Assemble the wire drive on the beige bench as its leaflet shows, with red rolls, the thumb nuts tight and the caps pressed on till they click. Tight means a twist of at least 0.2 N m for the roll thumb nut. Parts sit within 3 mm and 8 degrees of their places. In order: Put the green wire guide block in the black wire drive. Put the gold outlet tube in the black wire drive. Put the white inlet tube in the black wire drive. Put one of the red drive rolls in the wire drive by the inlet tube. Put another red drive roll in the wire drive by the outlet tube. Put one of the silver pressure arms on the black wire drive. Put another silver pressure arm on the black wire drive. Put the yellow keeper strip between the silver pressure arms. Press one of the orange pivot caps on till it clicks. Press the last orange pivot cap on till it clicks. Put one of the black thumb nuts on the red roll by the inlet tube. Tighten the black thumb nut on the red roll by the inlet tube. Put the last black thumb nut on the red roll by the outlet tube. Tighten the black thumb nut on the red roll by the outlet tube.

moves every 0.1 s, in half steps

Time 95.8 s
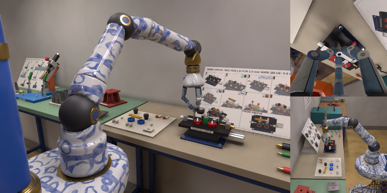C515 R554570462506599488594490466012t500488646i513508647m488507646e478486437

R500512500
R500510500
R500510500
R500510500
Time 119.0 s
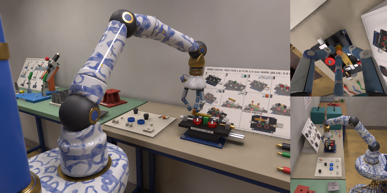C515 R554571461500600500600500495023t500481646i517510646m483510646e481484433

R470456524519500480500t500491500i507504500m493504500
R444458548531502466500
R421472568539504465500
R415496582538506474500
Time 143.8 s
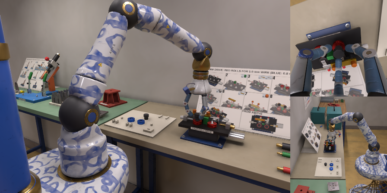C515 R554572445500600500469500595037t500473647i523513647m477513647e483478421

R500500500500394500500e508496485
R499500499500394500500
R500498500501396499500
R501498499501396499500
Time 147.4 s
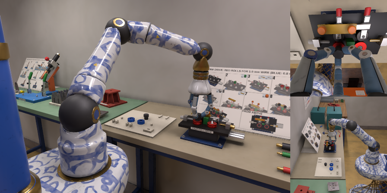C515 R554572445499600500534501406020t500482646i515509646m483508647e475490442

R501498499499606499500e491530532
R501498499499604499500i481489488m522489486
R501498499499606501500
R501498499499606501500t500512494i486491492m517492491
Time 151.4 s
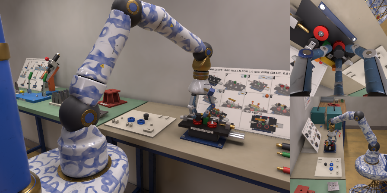C515 R554572445500600500403500523037t500474647i522513646m477513647e486477415

R499500499501394499500t500505500m504497500e505496488
R500500500501410499500t500505500i496498500m504497500
R500500500500448500500t500505500i496498500m504497500
Rt500505500i496498500m504498500
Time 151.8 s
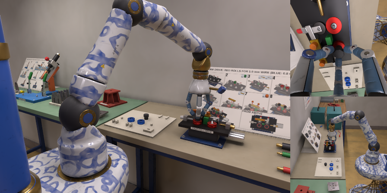C515 R554572445500600500404500471027t500479647i519511646m481511647e487476413

Rt500505500i496498500m505498500
Rt500499500i496497500m505498500
R500500500500514500500t500505497i494496497m507496497
R500500500500554500500t500512494i486492492m514492492
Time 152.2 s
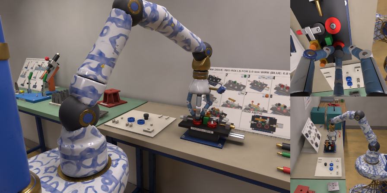C515 R554572445500600500402500480022t500481647i517509647m484510647e487476413

R500500500500590500500t500519491i479489487m521487486
R500500500500602500500
R500498500499606501500
R500498500499606501500
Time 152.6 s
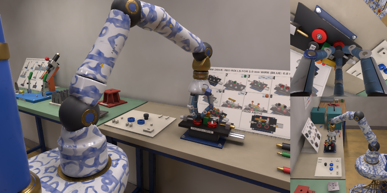C515 R554572445500600500411500545020t500482646i516509646m485510646e486477416

R500498500499604501500e487506525
R500498500499606501500
R500498500497606500500
R500498500499604499500t500516492i479490487m519486487
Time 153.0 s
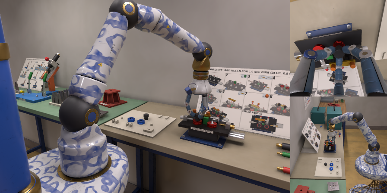C515 R554572445500600500470500596020t500483646i516509646m485510646e483478421

R500498500500606500500
R500498500499606501500
R501498501499606501500e490510528
R500498500500604500500
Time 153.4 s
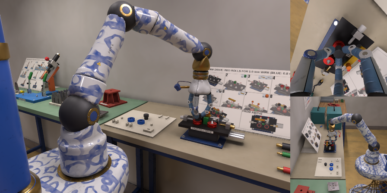C515 R554572445500600500557500582020t500482646i516508646m485509646e481479425

R500498500500606500500
R500498500499606501500i479491488m519486487
R501498501499604501500e490516531
R501498501500606500500
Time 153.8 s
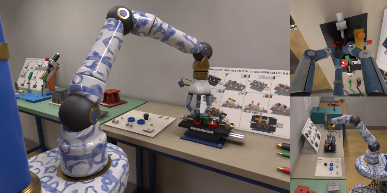C515 R554572445499600500599501516020t500482646i516509646m484509646e479482431

R503498500500606500500
R501498499500604500500e488520532
R501498499497606500500
R501498499497606500500
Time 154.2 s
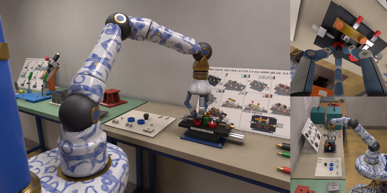C515 R554572445500600500586500449020t500482646i515509646m484509646e476486438

R501498499500606500500
R501498499500604500500
R501498499499606501500e493530534
R501498499499604501500
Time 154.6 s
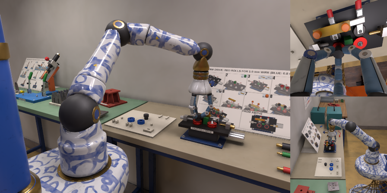C515 R554572445499600500523500403020t500482646i515509646m484508646e475492444

R501498499499606499500
R501498499499606499500
R501498499499606501500t500511495i487494493m514490492e499534528
R501498499499604501500t500503499i497498499m503498499
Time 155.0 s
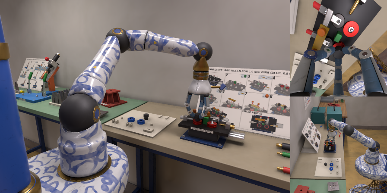C515 R554572445500600500446500416020t500482646i515510646m483508647e474498450

R500498500499592501500t500499500i501500500m499500500
R500498500500554500500t500498500i501500500m499500500
Rt500498499i501501499m499500499
Rt500497500i501501499m498500499
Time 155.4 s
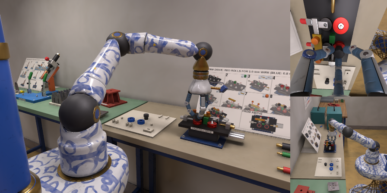C515 R554572445500600500415500447025t500480646i517510646m481510647e473501453

Rt500494500i505503499m495503499
Ri506503501
R500500500500486500500t500496500i505502501
R500500500500446500500m499501500e502490490
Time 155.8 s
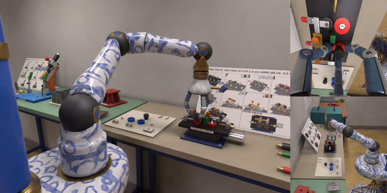C515 R554572445500600500421500439036t500474646i522513646m477513646e473501453

R500500500500410500500
R500500500500398500500
R500500500501396499500e503470476
R500498500501394499500
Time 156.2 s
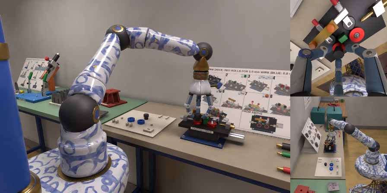C515 R554572445500600500486500401037t500474646i523513647m477513646e474496448

R499498499501396499500
R499498499501394499500
R500500500500394500500e507476472
R500500500500396500500
